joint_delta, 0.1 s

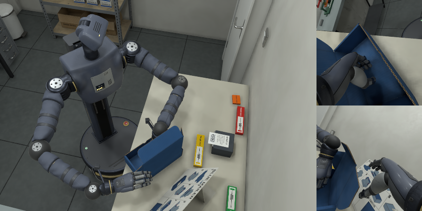R joints 82 45 -90 67 -5 46 95, 667 -141 222, 18 71 -68, 36 59 72, 90, tips 15 -6 125, 21 99 126, 4 100 126, -12 100 121, -28 100 105. L joints 74 24 -83 87 -100 74 151, 531 46 44, 6 35 -93, -2 94 35, 33, tips 15 -23 124, 21 -71 126, 4 -71 125, -12 -72 121, -28 -74 109. Torso joints 692. Base. Camera 1076 -374 1437, -46 37 -81, 61 79 1

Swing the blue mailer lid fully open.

R494510503543499468496499t500500500i500500500m500500500r500499500l500500500 L489444507366557522420501t500500500i500500500m500500500 B500500500
